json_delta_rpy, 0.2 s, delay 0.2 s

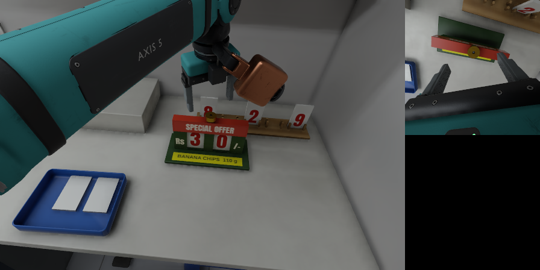R 533 -127 197, 13 -3 -99, 59 -80 10, 91. Camera 102 -206 497, 71 15 -69, 25 -97 4

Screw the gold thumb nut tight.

{"arm": {"position": {"x": -21.6, "y": 6.4, "z": 11.5}, "rotation": {"roll": -2.1, "pitch": -7.7, "yaw": 0.2}, "grip": 0.97}}
